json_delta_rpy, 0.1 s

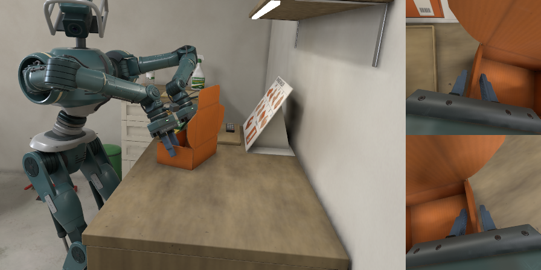R 527 -112 55, 52 1 -85, 0 -100 0, 30. L 520 100 60, 54 1 -84, 3 -100 1, 30. Base. Camera 1063 -1116 449, -38 88 -28, 91 41 5

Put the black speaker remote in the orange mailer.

{"right": {"position": {"x": -5.7, "y": -4.1, "z": 19.0}, "rotation": {"roll": 1.7, "pitch": 2.0, "yaw": -3.2}, "grip": 0.31}, "left": {"position": {"x": -7.2, "y": 12.9, "z": 16.7}, "rotation": {"roll": -2.2, "pitch": 1.5, "yaw": 5.3}, "grip": 0.56}}
